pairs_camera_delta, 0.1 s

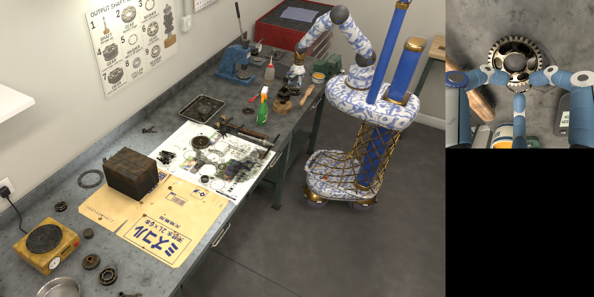R 460 -403 2293, -2 76 65, -23 -63 74, 30, tips 0 -24 132, 19 11 132, -21 11 132. Base. Camera 1248, 1 -75 -66

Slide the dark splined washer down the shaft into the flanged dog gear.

position x=-8 y=-19 z=-40 rotation rx=+0.0 ry=-1.1 rz=-1.2 grip=-15 thumb thumb_x=+0 thumb_y=+3 thumb_z=-2 index index_x=-4 index_y=-2 index_z=-3 middle middle_x=+3 middle_y=-2 middle_z=-1 | base forward=+0 left=+0 turn_left=+0.0
